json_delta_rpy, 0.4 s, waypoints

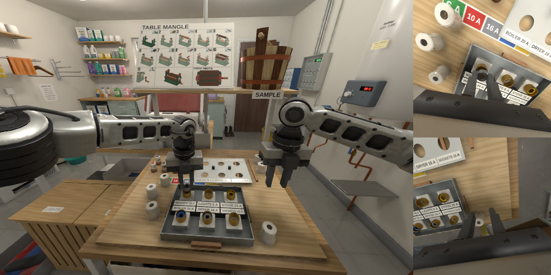R 404 -276 145, 0 0 -100, -24 -97 0, 32. L 509 -19 87, 0 0 -100, -5 -100 0, 22. Base. Head -11 23. Camera 131 -17 426, 90 -17 -40, -19 -98 0

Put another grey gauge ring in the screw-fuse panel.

{"left": {"position": {"x": 1.9, "y": 3.3, "z": -15.7}, "grip": 0.00}}
